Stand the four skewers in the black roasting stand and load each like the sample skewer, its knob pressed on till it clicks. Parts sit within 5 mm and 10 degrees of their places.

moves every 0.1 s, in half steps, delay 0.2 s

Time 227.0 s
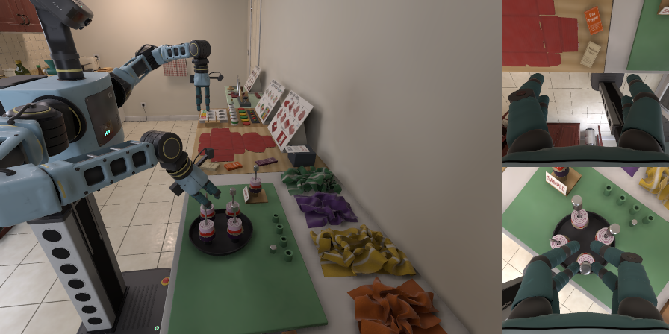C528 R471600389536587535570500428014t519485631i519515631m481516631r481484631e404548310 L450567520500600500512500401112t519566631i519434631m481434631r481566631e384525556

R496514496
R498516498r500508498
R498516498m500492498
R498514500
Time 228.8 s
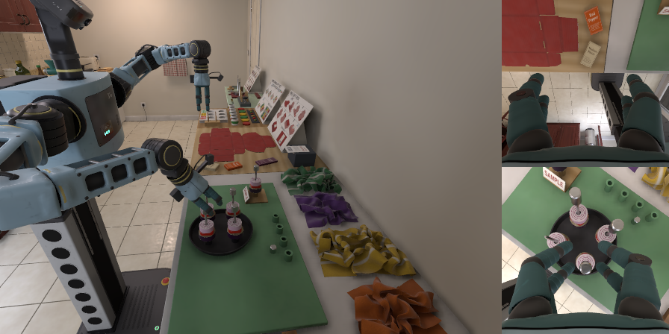C528 R471604388536587535570500428035t519475631i519525631m481525631r481475631e404549310 L450567520500600500512500401112t519566631i519434631m481434631r481566631e384525556

R510458498502502498500
R526458496504502496500
R558464489508504494500
R586472484510504490500
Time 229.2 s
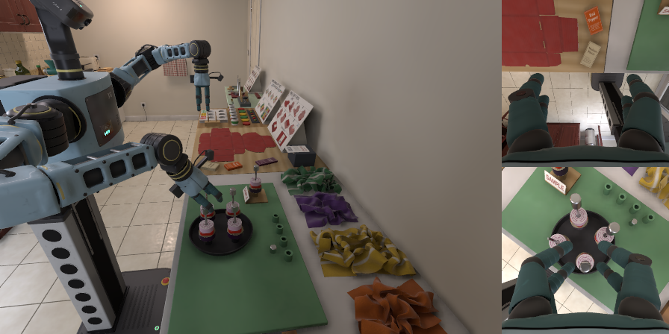C528 R472600388536586535569500428035t519475631i519526631m481525631r481475631e404548310 L450567520500600500512500401112t519566631i519434631m481434631r481566631e384525556

R608484480512506488500
R618498480512508486500e546502517
R620512480514508484500e548504519
R618528480514508482500
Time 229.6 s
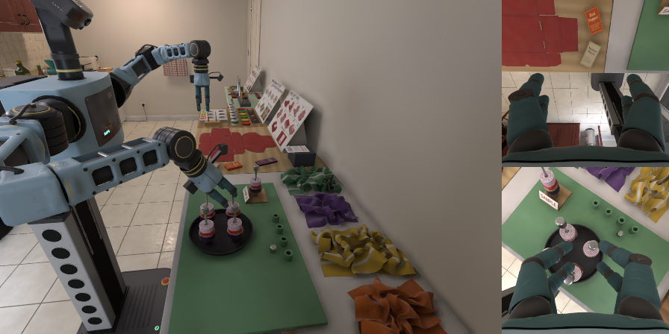C528 R484595386541583538568501426035t519475631i519526631m481525631r481475631e408548311 L450567520500600500512500401112t519566631i519434631m481434631r481566631e384525556

R610546478512508482500
R600564478512510482500
R584584482512510482500
R568602485512508482500
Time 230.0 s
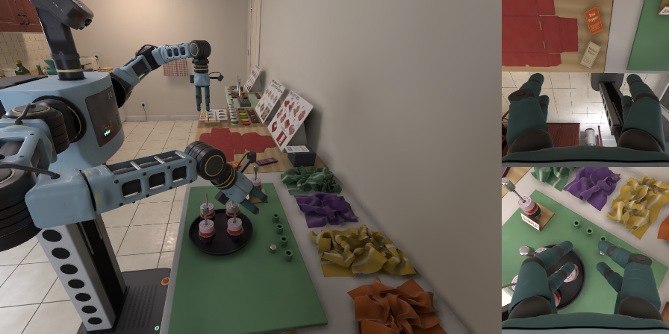C528 R505599383549576543565501424035t519475631i519526631m481525631r481475631e416550315 L450567520500600500512500401112t519566631i519434631m481434631r481566631e383525556

R548612487510508484500
R530612489508506486500
R514596494506506490500
R502574496
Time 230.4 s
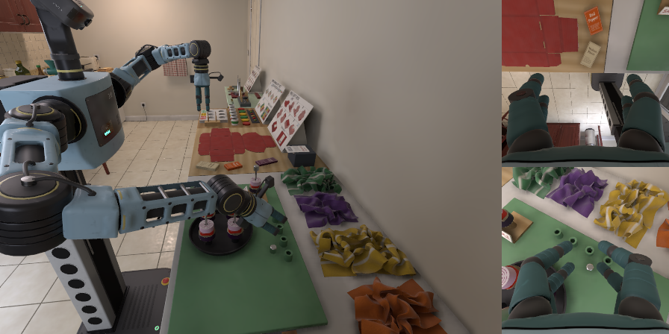C528 R518614381557569545561501421035t519475631i519526631m481525631r481475631e422556319 L450567520500600500512500401112t519566631i519434631m481434631r481566631e383525556

R498544498
hold
hold
R498502500
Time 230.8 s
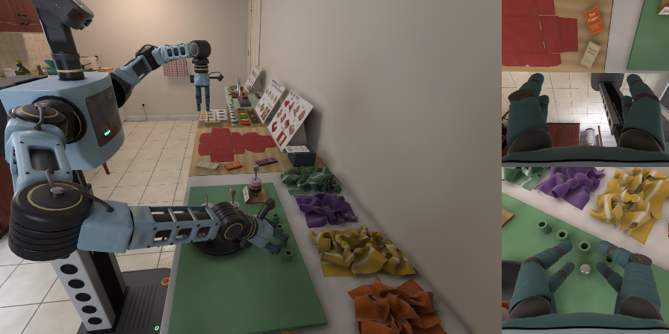C528 R520628380561565546560500420035t519475631i519526631m481525631r481475631e424561321 L450567520500600500512500401112t519566631i519434631m481434631r481566631e383525556

hold
hold
R498514500500500498500t500510500i500490500m500490500r500510500
R498528502t500503499i500496499m500495499r500504499
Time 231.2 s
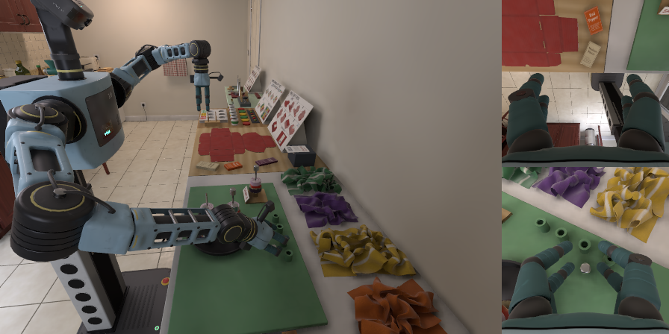C528 R520629380561565545559500420035t519475631i519526631m481525631r481475631e425561322 L450567520500600500512500401112t519566631i519434631m481434631r481566631e383525556

R498534502t500503500i500497500m500496500r500503500
R498528502500500498500t500505500i500496500m500495500r500504500
R498516500t500504501
Rt500504500
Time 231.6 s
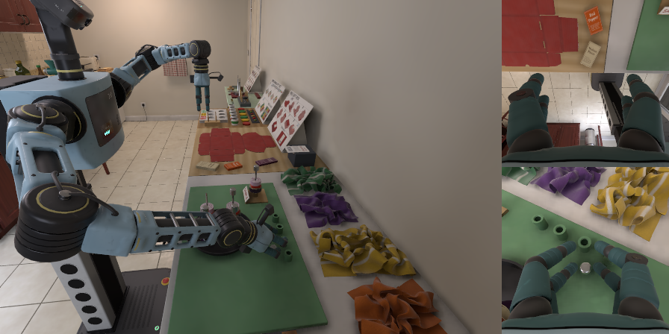C528 R520632380561565545560500420025t519479631i519521631m481520631r481480630e425563323 L450567520500600500512500401112t519566631i519434631m481434631r481566631e383525556

Rt500501500i500499500r500501500
Rt500504498i500495498m500494497r500506498
R498500500t500506497i500490496m500489495r500511496
Rt500506497i500489496m500488495r500512495
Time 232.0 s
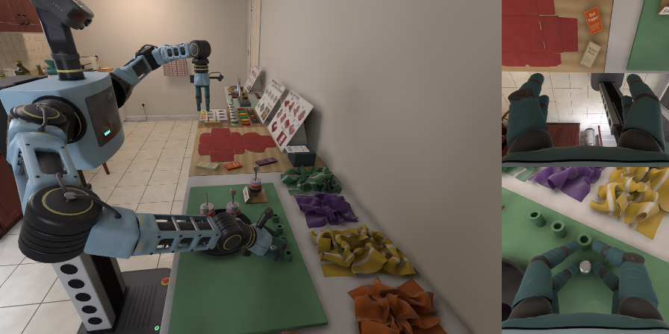C528 R520634380562564545560499420017t519484631i519517631m481517631r481483631e425564323 L450567520500600500512500401112t519566631i519434631m481434631r481566631e383525556

Rr500511496
R498488500i500497499e504490500
R498468500502500502500
R498438500
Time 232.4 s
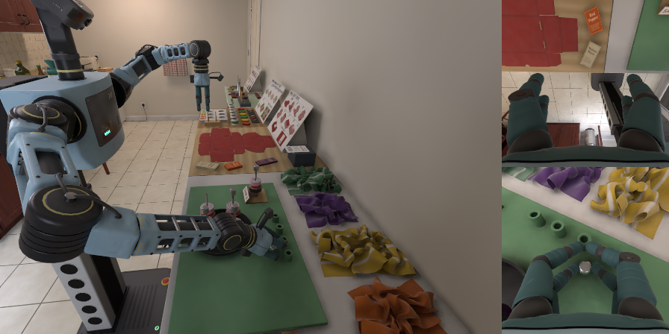C528 R520635380562564545560499420001t519490628i519507627m481515630r481484630e426564323 L450567520500600500512500401112t519566631i519434631m481434631r481566631e383525556

R496406502500496502500
R488384506500492500500
R476372512500484500500
R454376523500478500500
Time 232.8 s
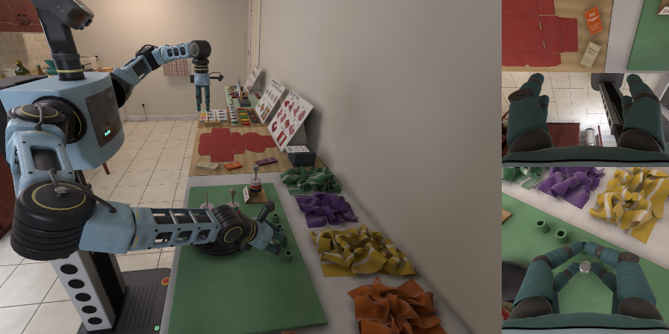C528 R520627380561564546560500420000t519491628i519506627m481515630r481484630e424560321 L450567520500600500512500401112t519566631i519434631m481434631r481566631e383525556

R433386535500472500500
R413404546500470500500
R399422554502468500500
R389440560502468500500
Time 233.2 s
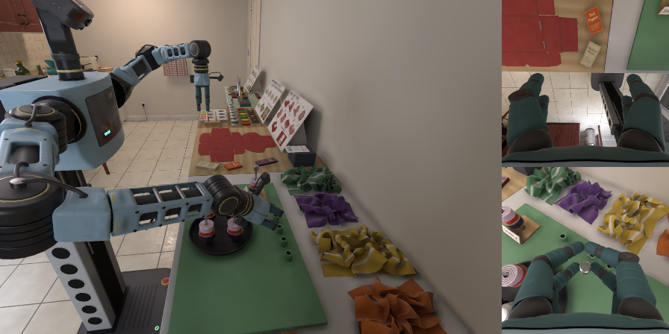C528 R514606383556564552567500426000t519491628i519506627m481515630r481484630e419554316 L450567520500600500512500401112t519566631i519434631m481434631r481566631e383525556

R381454564502466500500
R377468566500468500500
R375480566500468500500
R377496564500468502500
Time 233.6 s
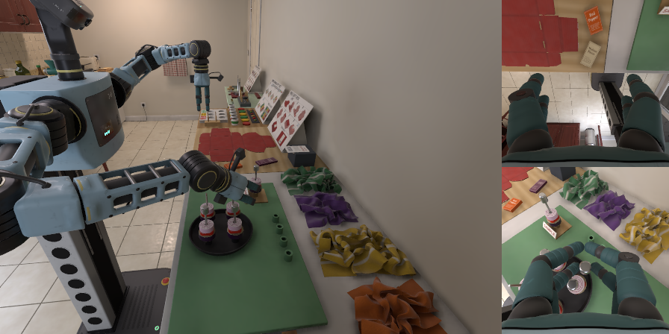C528 R497595393547564561579500439000t519491628i519506627m481515630r481484630e411551312 L450567520500600500512500401112t519566631i519434631m481434631r481566631e384525556

R379512562500470502500
R397524554500476502500
R427534539502484502500
R456534523502490502500
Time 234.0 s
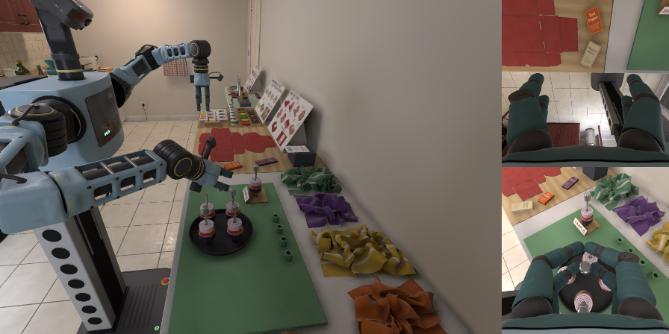C528 R477594403536564568588499453000t519491628i519506627m481515630r481484630e405550310 L450567520500600500512500401112t519566631i519434631m481434631r481566631e384525556

hold
hold
hold
hold
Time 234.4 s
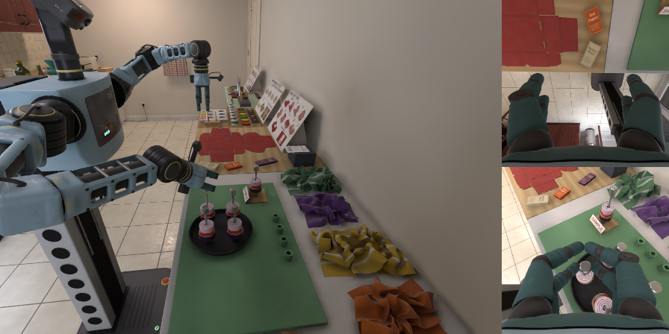C528 R467599409531564570592500460000t519491628i519506627m481515630r481484630e404551310 L450567520500600500512500401112t519566631i519434631m481434631r481566631e384525556

R498504500
R498510500498500498500
R498516500
R498518500
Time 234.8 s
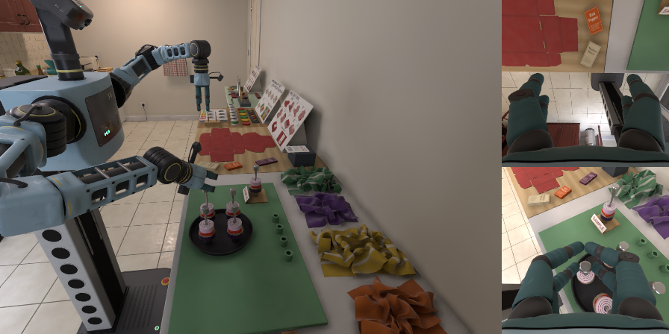C528 R467599409530564571592501460000t519491628i519506627m481515630r481484630e405551310 L450567520500600500512500401112t519566631i519434631m481434631r481566631e384525556

R498518500
R498514500
hold
R498504500
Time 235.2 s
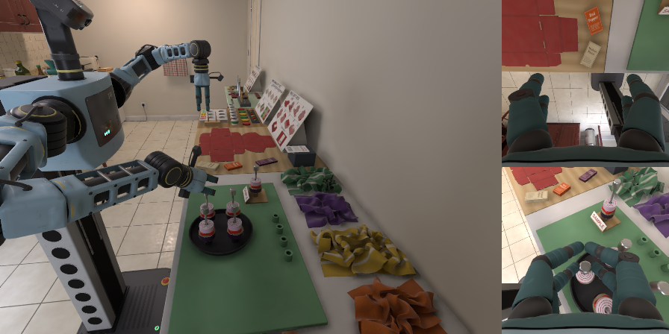C528 R467603409531564570592500460000t519491628i519506627m481515630r481484630e405551310 L450567520500600500512500401112t519566631i519434631m481434631r481566631e384525556

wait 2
Rt500498501i500503501m500492497r500508497
R498500500500500502500t500487503i500514503m500504500r500496500
Rt500476503i500527504m500518501r500483501
R498498500t500475502i500528503m500522501r500479501
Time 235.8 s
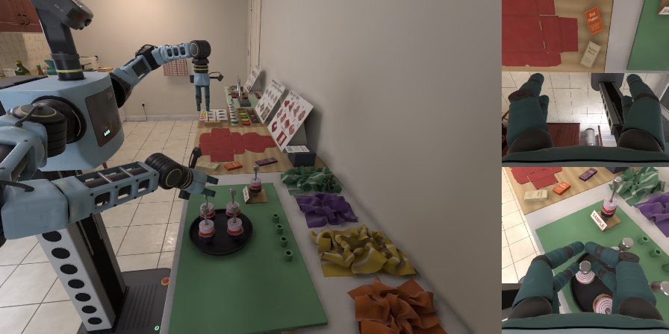C528 R467603409531564570592499460000t519490628i519507627m481515630r481484630e405552310 L450567520500600500512500401112t519566631i519434631m481434631r481566631e384525556

R498488500m500519500r500482500
R498476500m500510500r500490500
R500466500496500500500
R506464500492502502500
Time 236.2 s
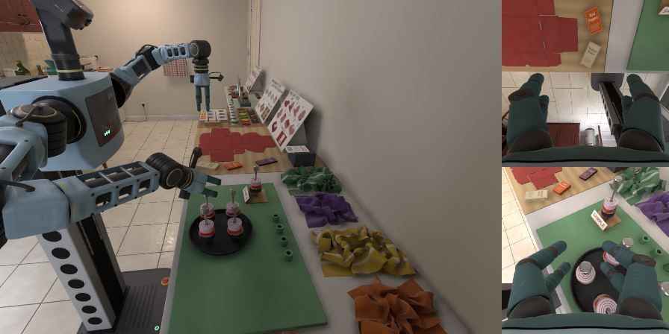C528 R467603409530565570592500460053t519464631i519534631m481534631r481466631e406552310 L450567520500600500512500401112t519566631i519434631m481434631r481566631e384525556

R516470502482504508500
R528478503474508512500e556494521
R536486505468512515500e573490531
R542492505464514517500
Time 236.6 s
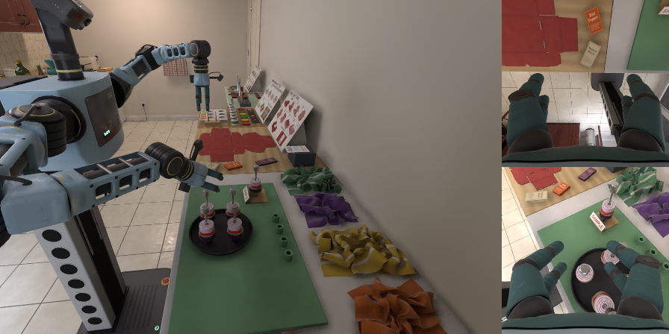C528 R468598409530568567591500459059t519462631i519538631m481538631r481462631e407551311 L450567520500600500512500401112t519566631i519434631m481434631r481566631e384525556

R542498503462514519500
R542500503460514519500
R542504503460514521500
R540506503460512521500
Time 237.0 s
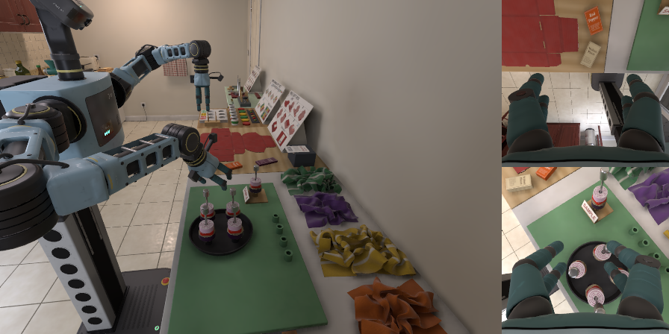C528 R475597409526582551588501453059t519462631i519538631m481538631r481462631e420549317 L450567520500600500512500401112t519566631i519434631m481434631r481566631e384525556

R540510503462512521500
R538516503462514523500
R530524503464514523500
R522532504464512523500
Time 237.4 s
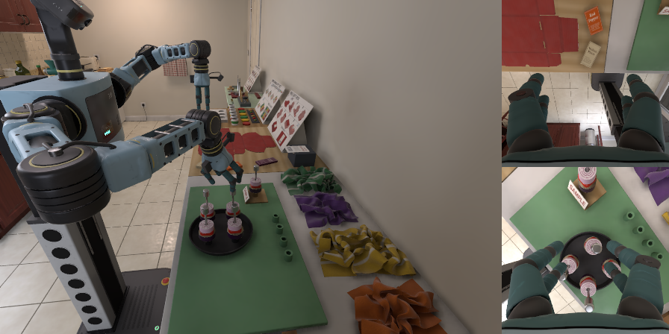C528 R482598409517594529585501447059t519462631i519538631m481538631r481462631e433547327 L450567520500600500512500401112t519566631i519434631m481434631r481566631e383525556

R512536502468510519500
R506540502474510516500
R502546500482508512500
R498554500
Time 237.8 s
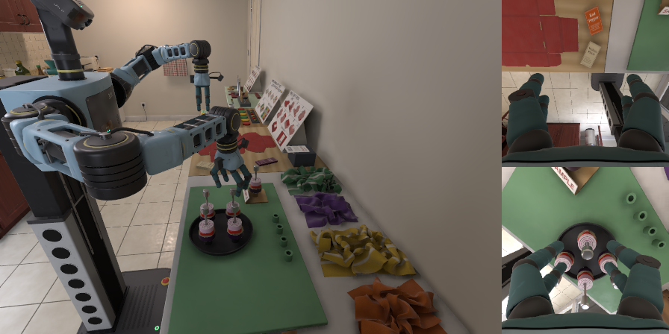C528 R487603409505599509581501441059t519462631i519538631m481538631r481462631e443547340 L450567520500600500512500401112t519566631i519434631m481434631r481566631e383525556

R498568500494502502500
R498576498498500500500
R498572498
R498558498
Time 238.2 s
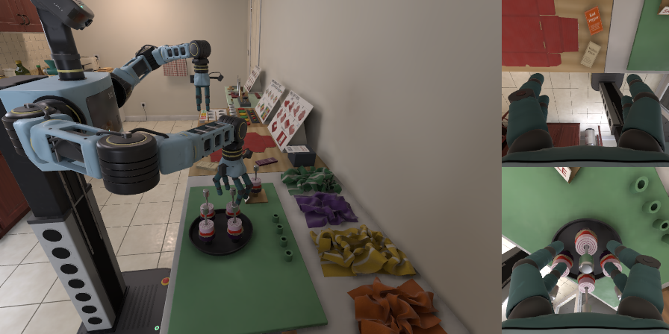C528 R487612410500600501578501438059t519462631i519538631m481538631r481462631e446549345 L450567520500600500512500401112t519566631i519434631m481434631r481566631e383525556

R496540498
R498526498
R498514498
R498508498
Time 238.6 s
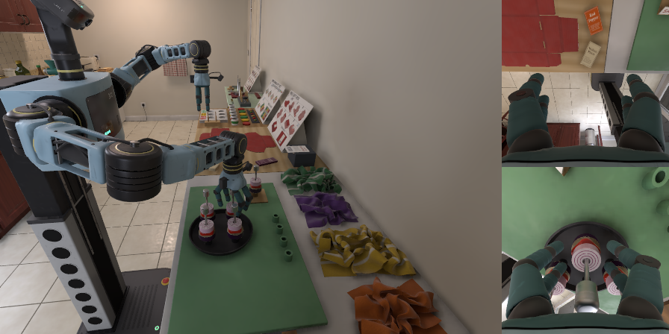C528 R487623409499600500578500438059t519462631i519538631m481538631r481462631e446554346 L450567520500600500512500401112t519566631i519434631m481434631r481566631e383525556

R498508498
R498508498
R498510498
R498514498
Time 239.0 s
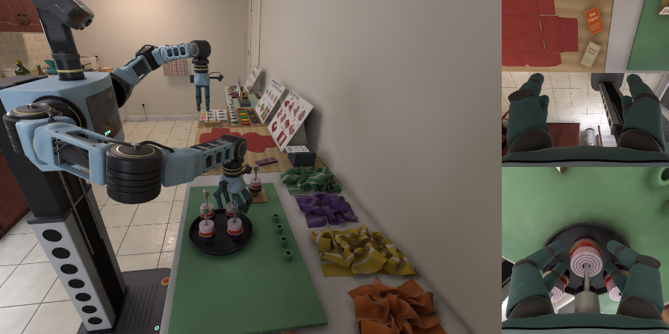C528 R487625409500600500578500438059t519462631i519538631m481538631r481462631e446555346 L450567520500600500512500401112t519566631i519434631m481434631r481566631e383525556

R500516496
R500518496
R500518496
hold
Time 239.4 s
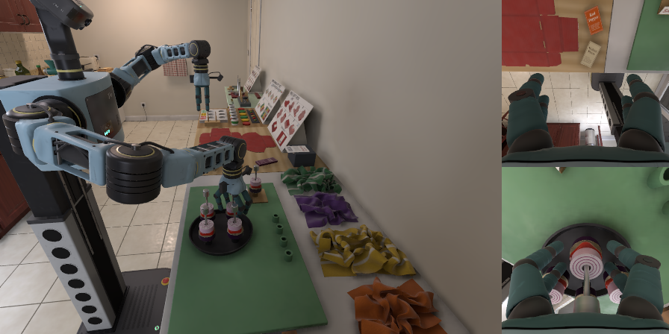C528 R487626409500600500578500438059t519462631i519538631m481538631r481462631e446555346 L449567520500600500512500401112t519566631i519434631m481434631r481566631e383525556

hold
R498496498t500505500i500495500m500495500r500505500
R496474498
R496446500t500505500i500495500m500495500r500505500
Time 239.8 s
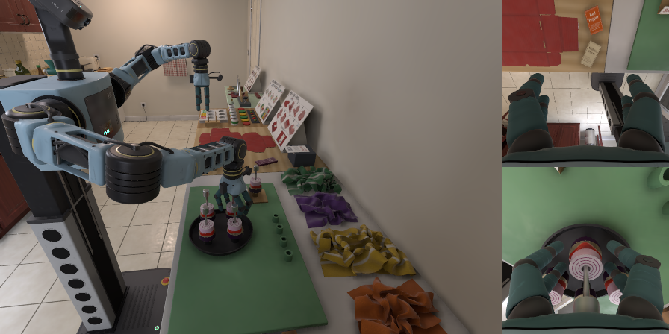C528 R487626409500600500578500438059t519462631i519538631m481538631r481462631e446555347 L449567520500600500512500401112t519566631i519434631m481434631r481566631e384525556

R496422498t500501500i500499500m500499500r500501500
R490412492t500504499i500494499m500494499r500506499
R484418482t500503500i500497500m500497500r500503500
R482436478t500504499i500495499m500495499r500505499
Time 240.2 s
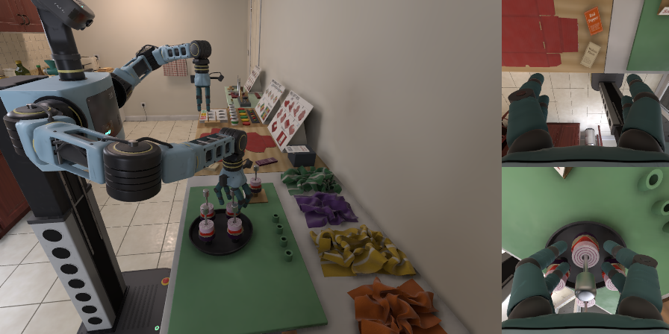C528 R487618409500600500578500438050t519467631i519533631m481533631r481467631e446553345 L450568520500600500512500401112t519566631i519434631m481434631r481566631e383525556

R484456478t500500501i500500501m500499500r500501500
R488476484
Rm500501500
Rr500499500
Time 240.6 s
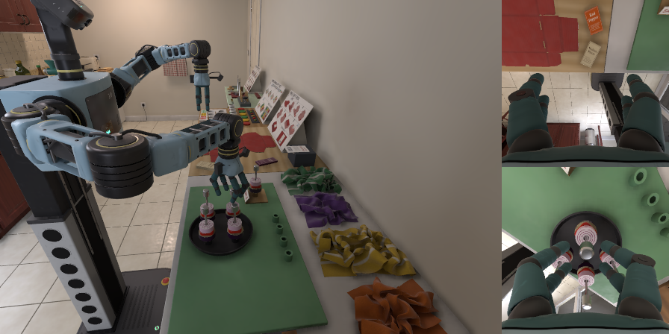C528 R485608406500600501578500438043t519470631i519530631m481529631r481471631e444548341 L450567520500600500512500401112t519566631i519434631m481434631r481566631e383525556

hold
hold
Rt500513499i500487499m500489500r500512500
Rr500512500
Rt500513499i500487499m500489500r500512500
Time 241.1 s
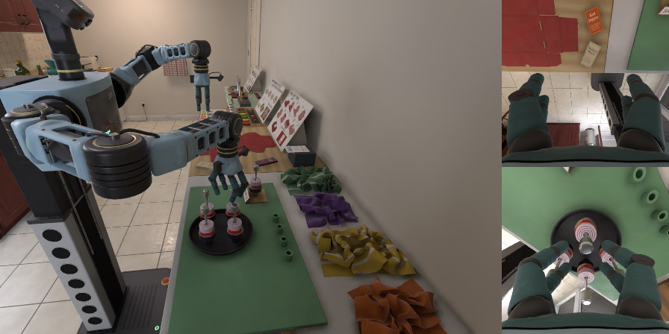C528 R484607406500600500578500438044t519470632i519530632m481530631r481470631e443548341 L450567520500600500512500401112t519566631i519434631m481434631r481566631e383525556

Rt500505500i500495500m500496500r500505500
Rt500503500i500496500m500496500r500504500
Rt500501500i500498500m500499500
R498494498t500504499i500493498m500494498r500506498
R498490498t500506498i500490496m500492497r500508497
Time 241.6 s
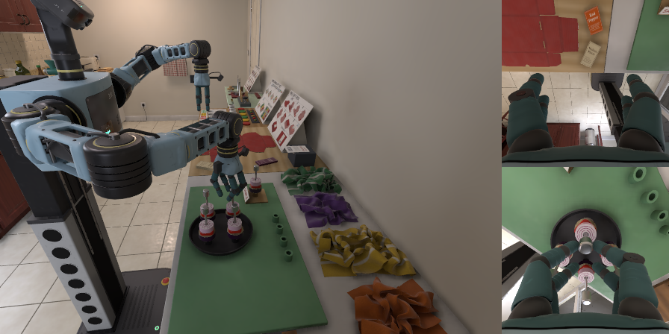C528 R484607406500600500578500438018t519484631i519518631m481518631r481483631e443548341 L450567520500600500512500401112t519566631i519434631m481434631r481566631e383525556

hold
Rt500507497i500490496m500494498r500506498
Rt500507498i500490497
hold
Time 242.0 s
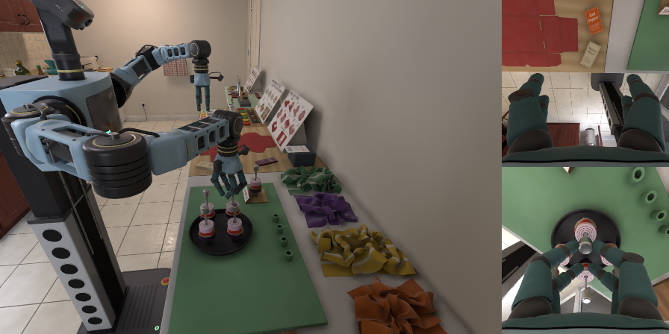C528 R484606406500600500578500438016t519484631i519516631m481511628r481490628e443547341 L450567520500600500512500401112t519566631i519434631m481434631r481566631e383525556

Rm500499500
hold
Rt500505498i500491497m500500501r500499500
R498500498t500504498i500492497m500502501r500498501
R498504498t500504499i500493498m500503501r500497501
R498506498t500504499
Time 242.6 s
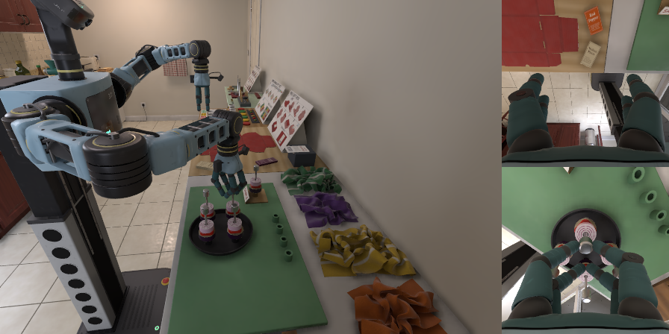C528 R484606406500600500578500438016t519485631i519517631m481509628r481493628e443547341 L450567520500600500512500401112t519566631i519434631m481434631r481566631e383525556

Ri500492497m500501500r500499500
Rt500505498m500499500r500501500
Rr500501500
hold
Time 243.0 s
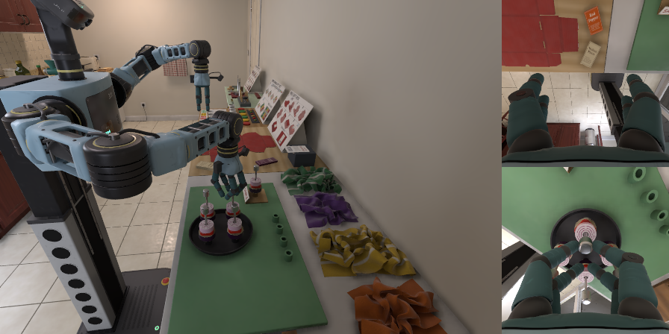C528 R484607405500600500578500438016t519485631i519516631m481510629r481491629e443548341 L450567520500600500512500401112t519566631i519434631m481434631r481566631e383525556

hold
Rt500503499i500496499
R498496500498500498500t500500501i500500501e504492504
R498482500t500498500i500502500m500503500r500497500e502488504
R498464496t500496499i500504499m500505500r500495500e500480502 Le502496498
R504448480t500489499i500510499m500513501r500487501
R509442460t500479500i500520500m500524502r500475502
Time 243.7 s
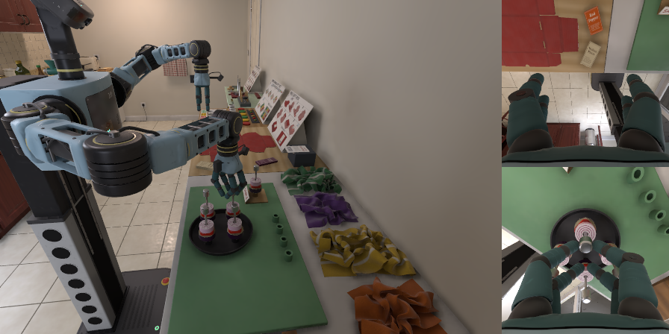C528 R484605406500600499578499438019t519483631i519518632m481511629r481490629e443547341 L450567520500600500512500401112t519566631i519434631m481434631r481566631e383525556

R519460436i500517500m500522502r500477502
R523490424m500516501
R523536426r500492500
R517576438t500499500r500496500
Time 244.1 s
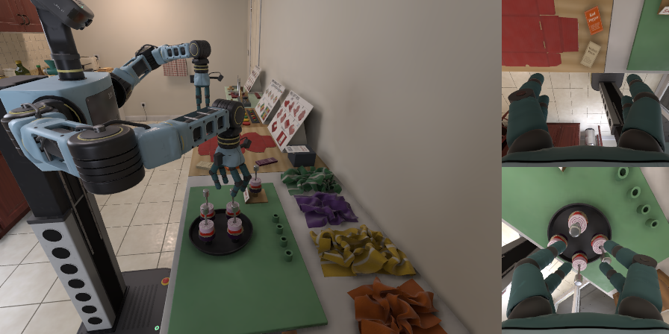C528 R486597399501600500578499438055t519464631i519535631m481532631r481468631e441544338 L450567520500600500512500401112t519566631i519434631m481434631r481566631e383525556

R509606458m500502500
R506614476
R502602490
R498582496
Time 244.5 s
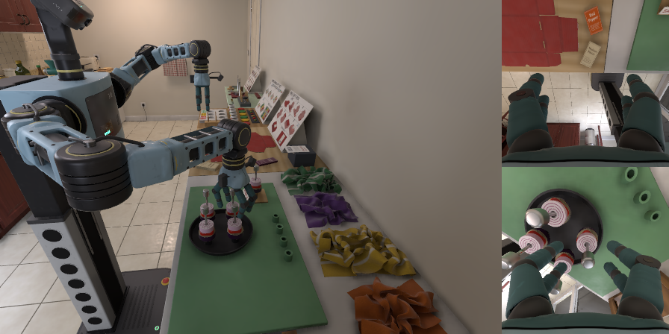C528 R489610389500600500578500438060t519462631i519538631m481537631r481463631e438548333 L450567520500600500512500401112t519566631i519434631m481434631r481566631e383525556

R496554498
R496532498
R498516500
R498508500
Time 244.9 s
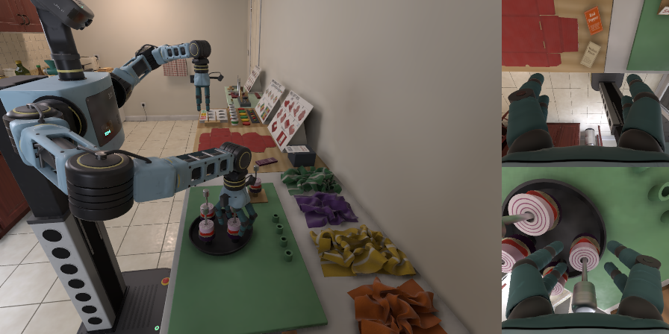C528 R490623388500600499578499438060t519462631i519538631m481538631r481462631e438553333 L450567520500600500512500401112t519566631i519434631m481434631r481566631e383525556

R498508500
R498508500
R498510498
R498512498
